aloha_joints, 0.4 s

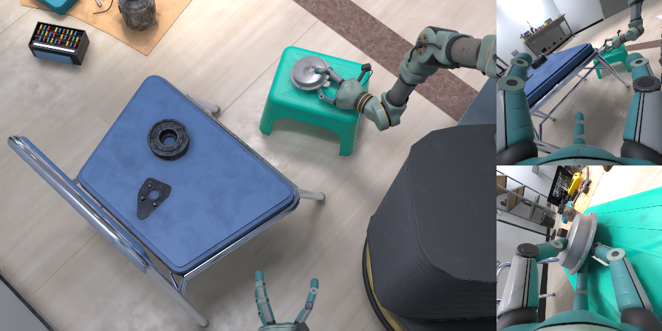R joints 16 43 -88 58 -12 -89 2, 365 -560 240, 68 -68 -26, -19 18 -96, 15, tips 0 -26 145, 6 8 143, -4 9 140. L joints 43 24 -47 40 -73 99 130, 542 98 473, -1 -100 -7, -100 1 1, 142, tips 0 82 147, 71 -41 147, -71 -41 147. Torso joints 19. Camera 622 384 1878, -2 -38 -92, -100 4 0
[0.752, 0.416, -0.821, 0.698, -1.281, 1.729, 2.262, 1.00, 0.000, 0.082, 0.147, 0.071, -0.041, 0.147, -0.071, -0.041, 0.147, 0.277, 0.744, -1.535, 1.005, -0.205, -1.554, 0.042, 0.10, 0.000, -0.026, 0.145, 0.006, 0.008, 0.143, -0.004, 0.009, 0.140, 0.019]

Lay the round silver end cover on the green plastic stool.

[0.752, 0.416, -0.820, 0.699, -1.281, 1.729, 2.262, 1.00, 0.000, 0.082, 0.147, 0.071, -0.041, 0.147, -0.071, -0.041, 0.147, 0.282, 0.696, -1.544, 0.910, -0.229, -1.515, 0.067, 0.13, -0.001, 0.009, 0.124, -0.011, -0.021, 0.122, 0.016, -0.010, 0.120, 0.019]
